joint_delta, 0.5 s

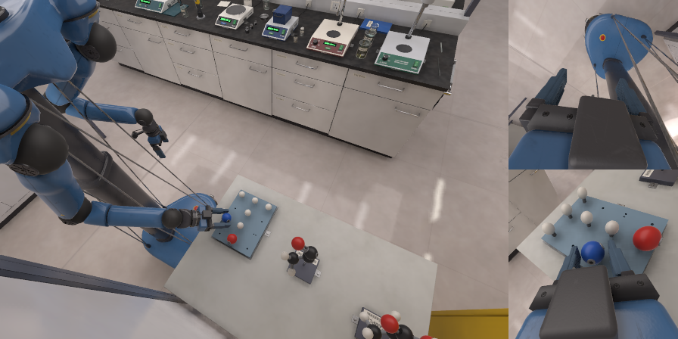R joints 2 -31 105 31 -17 -35, 414 -191 54, 86 13 -50, 15 -99 0, 53. L joints -1 -60 135 0 -75 1, 82 215 63, 0 0 -100, 0 -100 0, 94. Torso joints 804. Base. Camera 576 -557 1002, -3 54 -84, 100 -5 -6

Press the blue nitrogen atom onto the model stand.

R498504494499503502478 L502500500500500498500 B500500500
